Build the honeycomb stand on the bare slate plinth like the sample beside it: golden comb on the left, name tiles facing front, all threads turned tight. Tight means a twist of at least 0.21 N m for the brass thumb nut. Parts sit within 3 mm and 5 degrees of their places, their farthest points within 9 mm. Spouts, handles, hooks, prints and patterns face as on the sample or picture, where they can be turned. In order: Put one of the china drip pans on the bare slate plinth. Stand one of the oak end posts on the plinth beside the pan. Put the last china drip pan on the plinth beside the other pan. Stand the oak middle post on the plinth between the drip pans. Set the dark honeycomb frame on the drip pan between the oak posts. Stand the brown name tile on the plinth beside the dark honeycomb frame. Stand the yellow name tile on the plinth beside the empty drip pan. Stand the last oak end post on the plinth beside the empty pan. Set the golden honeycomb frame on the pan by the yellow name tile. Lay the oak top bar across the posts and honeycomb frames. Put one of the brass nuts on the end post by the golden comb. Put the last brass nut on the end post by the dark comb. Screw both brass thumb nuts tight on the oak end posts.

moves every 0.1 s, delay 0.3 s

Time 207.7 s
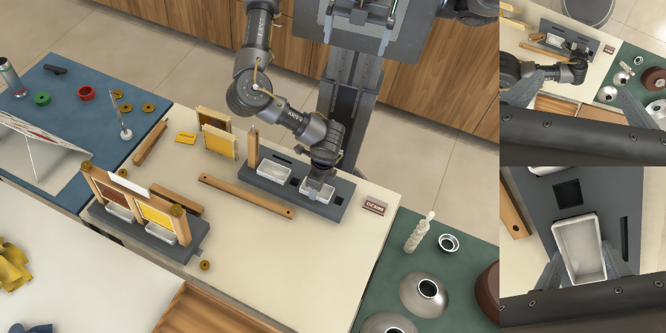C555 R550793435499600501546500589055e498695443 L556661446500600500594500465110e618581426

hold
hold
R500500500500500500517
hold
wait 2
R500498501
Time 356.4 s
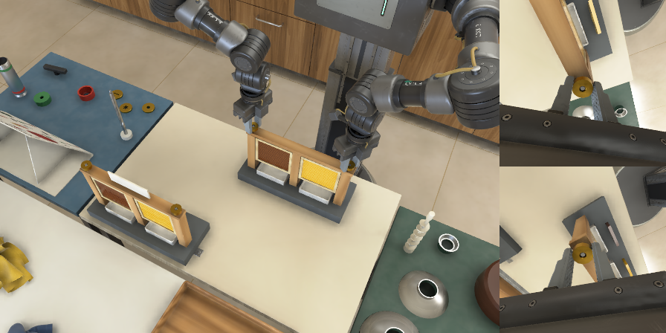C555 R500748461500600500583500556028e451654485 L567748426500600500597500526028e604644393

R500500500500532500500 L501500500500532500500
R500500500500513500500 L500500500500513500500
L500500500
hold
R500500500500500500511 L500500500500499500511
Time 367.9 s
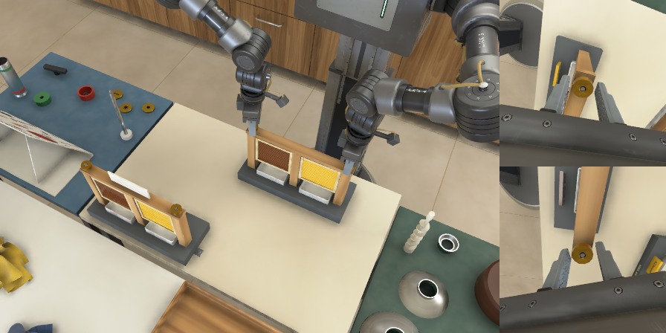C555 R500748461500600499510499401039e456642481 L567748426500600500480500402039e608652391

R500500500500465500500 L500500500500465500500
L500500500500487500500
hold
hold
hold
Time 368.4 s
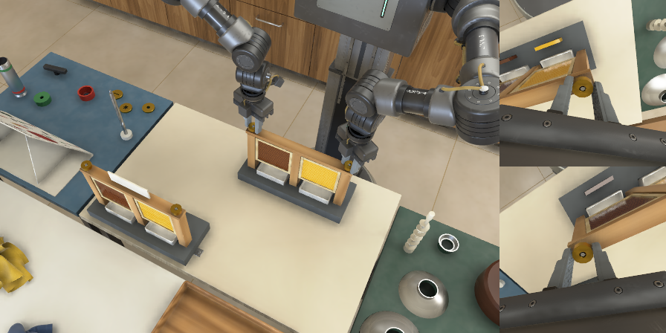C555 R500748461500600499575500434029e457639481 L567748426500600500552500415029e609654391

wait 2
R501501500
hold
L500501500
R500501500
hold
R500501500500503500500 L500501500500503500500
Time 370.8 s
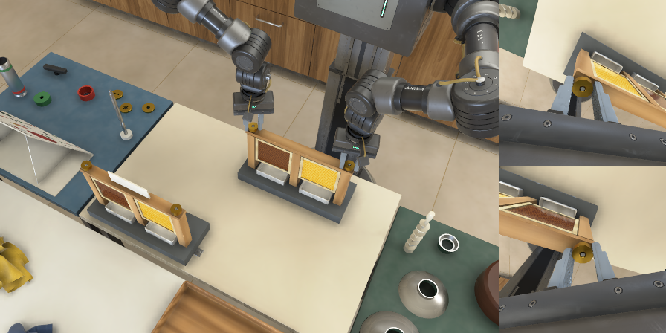C555 R500749461500600500401499512029e454646483 L566749426500600500409500542029e607649392

R500501500500555499500e497506503 L501501500500555500500
R501501500500555500500 L501501499500556500500
R501501500500555500500 L500501499500556500500e497493501
R500501500500555500500 L500501500500555500500
R500501500500555500500 L500501500500555500500
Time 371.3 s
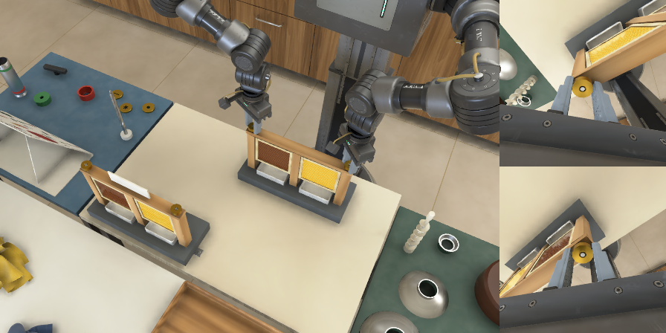C555 R500749461500600500457500590029e453650484 L567749426500600500488500599029e606647392

R500501500500555500500e497505502 L500501500500555500500
R500501500500555500500 L500501500500555500500
R500501499500555500500 L501501500500556500500
R500501500500555500500e498505502 L501501500500555500500e498495501
R500501500500555500500 L500501500500555500500
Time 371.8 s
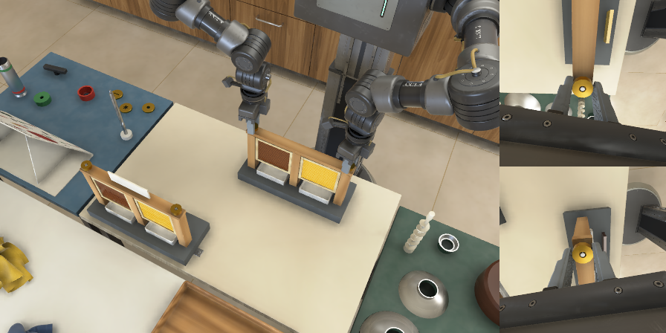C555 R500749461500600500554500584029e451653485 L566749426500600500578500563029e604645393

R500501500500555500500 L500501500500556499500
R500501500500551500500e499503501 L500501500500552499500
R500501499500533500500 L501500499500533500500
R500501499500512500500 L501500499500512500500
hold
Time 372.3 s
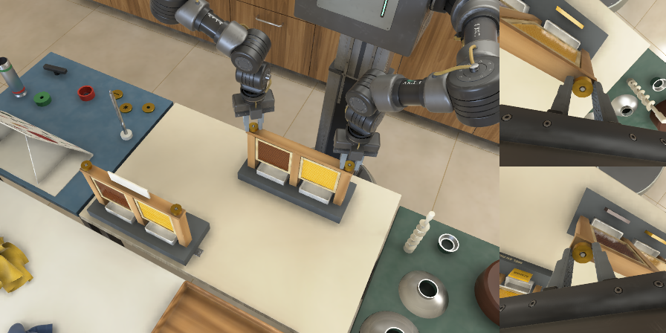C555 R500749461500600500600500502029e451655485 L566749426500600500595500469029e603643393

hold
R500501500500500500510 L500500500500500499510
hold
hold
hold
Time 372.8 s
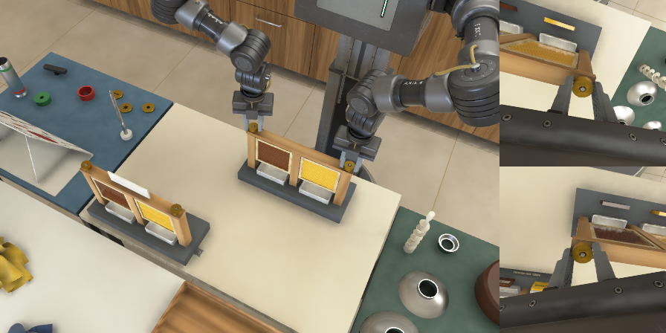C555 R500749461500600500600500490029e451655485 L567749426499600500591501459033e604643393

R500500500500496500500 L500500500500496500500
R501500500500476500500 L500500500500477500500
R501500500499454500500 L500500500500455500500e500502500
R500499500499443500500 L500500500500445500500
R499499500500442500500 L500500500500443500500
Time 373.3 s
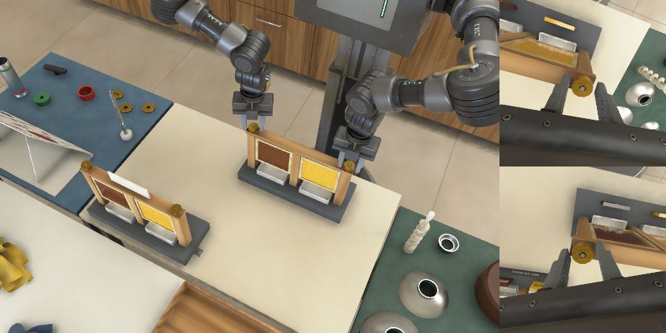C555 R500749461500600500600500504039e451655485 L567749426500600500596500471039e604643393

R500500500501443500500e501495498 L500500501500443500500
R501500500500442500500 L500500500500442500500e499502501
R500500500500442500500 L501500500500443500500
R500500500500442500500e503492497 L500500500500443500500
R500500501500442500500 L500500500500443500500
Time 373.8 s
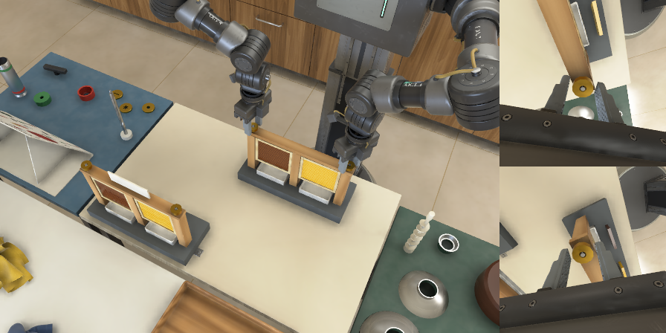C555 R501749461500600500546500589039e451653485 L567749426500600500573500568039e605645393

R500499500500442500500 L500500500500442500500
R500500500500442500500 L501500501500443500500
R500500500500442500500e503493498 L500500500500443499500e499503500
R500500500500441500500 L500500500500442500500
R500500500500442500500 L500500500499443500500
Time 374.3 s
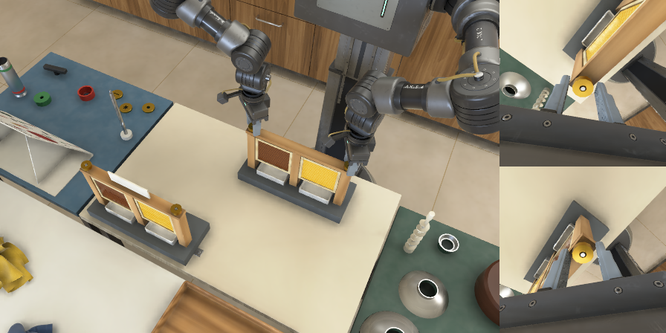C555 R500749461500600501444500583039e453650484 L567749426500600500477500597039e606648392

R500500500500443500500e502493498 L500500501500444500500e499502501
R500500500500442500500 L500500501500443500500
R500500501500442500500 L500500500500442500500
R500500501500442499500e502493499 L500500500500442500500
R500499500500442499500 L500500500500443500500
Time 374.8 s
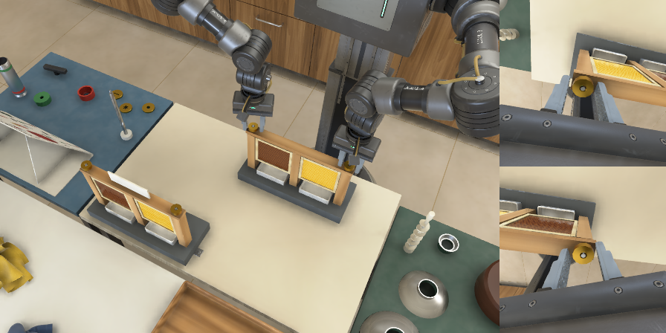C555 R500749461499600500401499490039e454646482 L567749426500600500404500528039e607649392

R500499499500445500461 L500500500500447500461
R500500500500466500500 L500500500500467500500
L500500500500487500500
R500500501
R500500501500500500500
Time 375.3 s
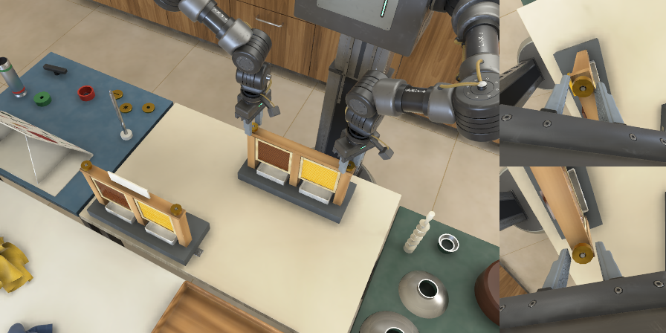C555 R500749461500600500449500414037e455644481 L567749426500600500420500440033e608652392

hold
hold
hold
R500500500500522500500 L500500500500522500500e499495500
R500500500500544500500 L500500500500543500500
R500500500500554500500 L500500500500551500500
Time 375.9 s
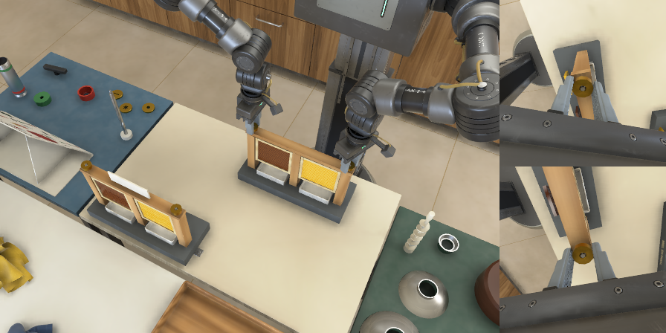C555 R500749461500600500450500413029e455644482 L567749426500600500421500439029e608652392

R500500500500554500500e497504502 L500500500500551500500
R500500500500554500500 L501500500500552500500
R501500501500554500500 L501500500500553500500e496494502
R501500501500554500500 L501500500500552500500
R500500500500554500500e497504502 L500500500500552500500
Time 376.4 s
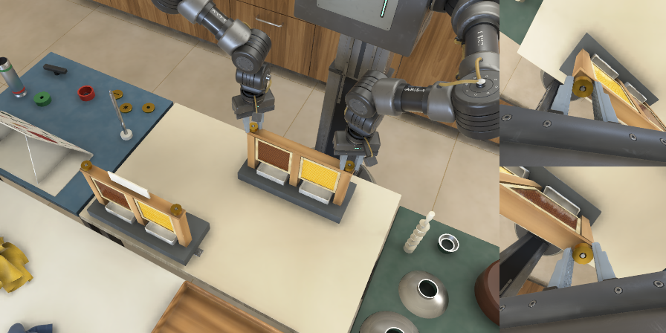C555 R500749461500600500401500487029e454646482 L566749426500600500402500522029e607650392

R500500500500554499500 L501500500500552500500
R501500500500554500500 L501500500500552500500
R501500500500554500500e499505501 L500500500500552500500e497495501
R501500500500554500500 L500500500500552500500
R501500500500554500500 L501500500500552500500
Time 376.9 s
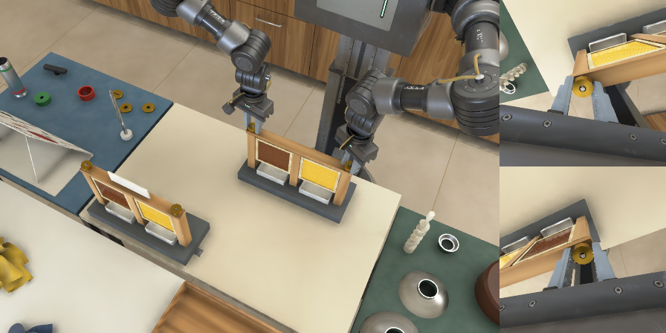C555 R500749461500600500435500576029e453650483 L567749426500600500462500593029e606648392

R501500500500552500500e499504501 L501500500500550500500
R502500500500540500500 L501500500500540500500
R502500499500528500500 L501500500500528500500
R501500499500522500500 L501500500500522500500
R500500500500520500500 L500500500500520500500
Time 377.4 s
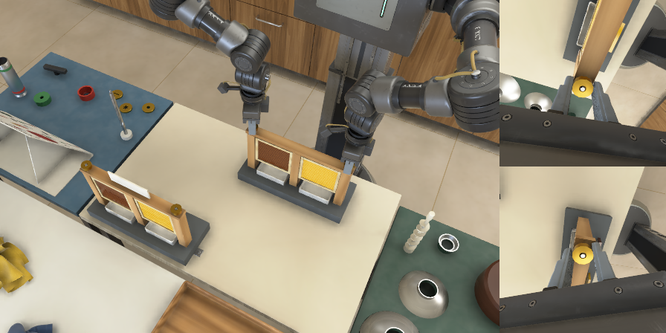C555 R500749461500600500520500598029e452652484 L566749426500600500547500588029e605646393

R499500500500515500500 L500500501500516500500e498496501
R499500500500510500500 L500500501500510500500
R500500500500508500500 L500500501500507500500
R500500500500508500500 L500500500500507500500
R500500500500508500500 L500500500500507500500
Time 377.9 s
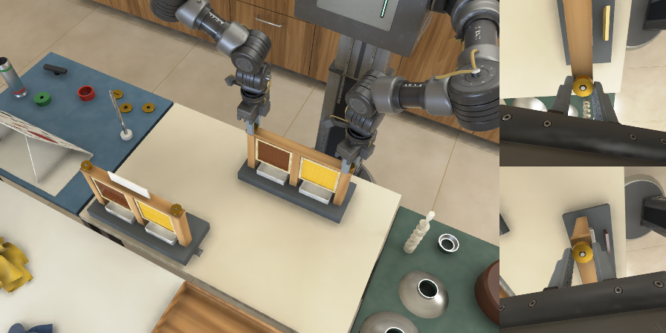C555 R501749461500600500548500588028e452653484 L567749426500600499572501569029e604645393

R500500500500507500500 L501500500500507500500
R500500500500505500500
hold
hold
R500500500500502500518 L500500501500501500518
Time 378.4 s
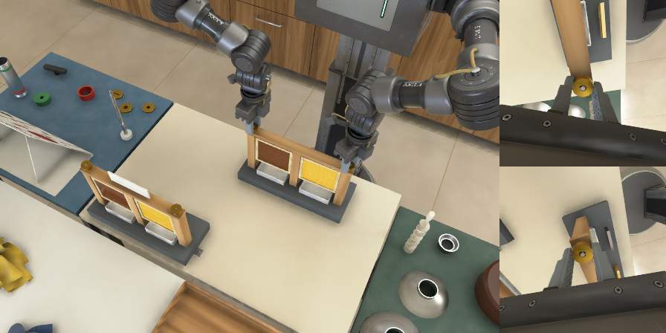C555 R501749461500600500557500582028e451654485 L567749426500600499578501562028e604645393

hold
hold
L500500500500501500500
L500499500
R500497500 L500496500
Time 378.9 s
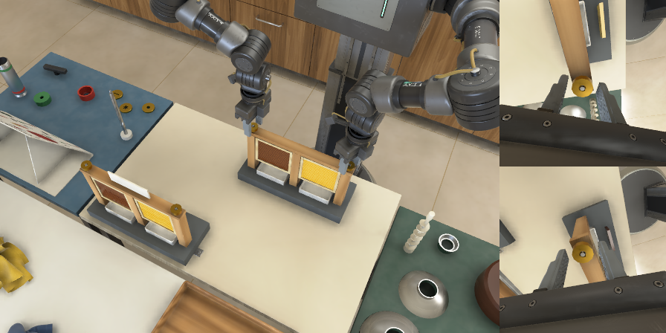C555 R500749461500600500558500581046e451654485 L567749426500600500579501562046e604645393

R500493501 L500492499
R499487502 L502488499
R496484503 L505484498
R490481506 L510481494
R484479510e487479517 L516479490
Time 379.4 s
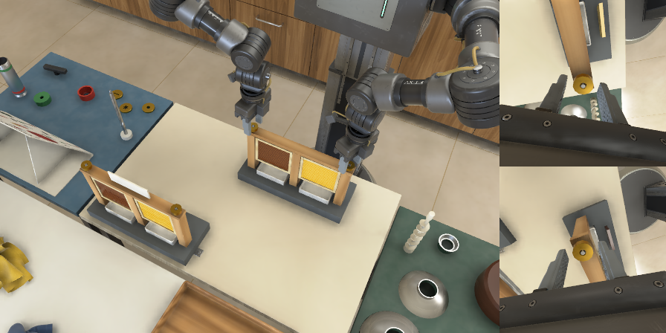C555 R500746461500600500559500581046e451651485 L567746425500600500579500561046e605642393

R477479515 L524480486
R473482518 L529482483
R472485518 L529485483
R475488516 L525488485e532488501
R481491512e489490522 L519492488e525491501
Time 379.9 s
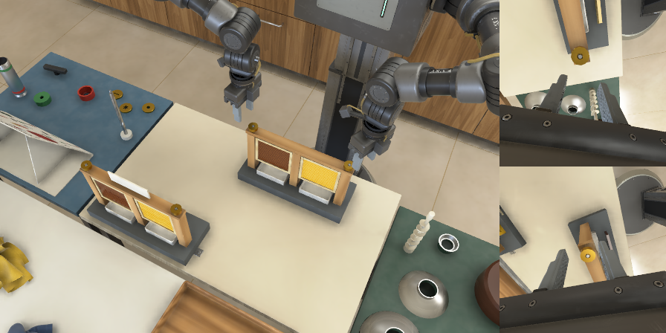C555 R490736467500600500559500581046e443642496 L577736419499600500579501561046e620634392

R487495508e494489514 L512494492
R493497504500500500500 L506497496
R498499501
hold
L500500500
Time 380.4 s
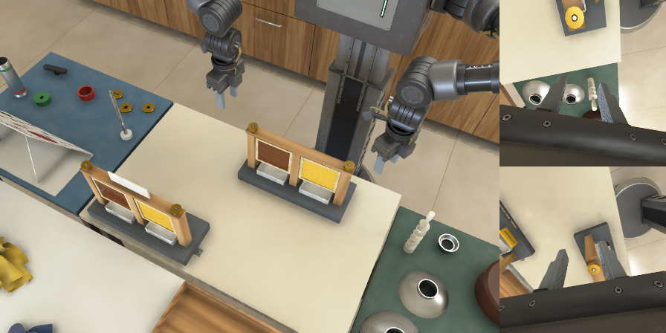C555 R481732472500600500559500581046e437638506 L586731414499600500579501561046e633630392

hold
hold
hold
hold
hold
